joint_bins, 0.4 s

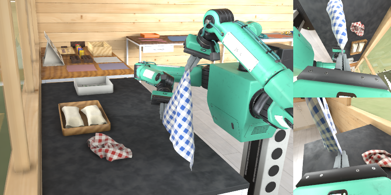R joints 87 45 -80 136 -117 43 28, 454 18 161, 33 80 -50, 94 -32 11, 2. L joints 121 54 -70 111 131 -87 -35, 425 161 404, 14 -55 -82, 93 -20 29, 2. Torso joints 494. Base. Camera 905 1086 649, -31 -89 -33, -95 32 2

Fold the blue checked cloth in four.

167 139 132 131 198 178 91 0 110 151 135 148 139 160 134 2 128 128 128 128
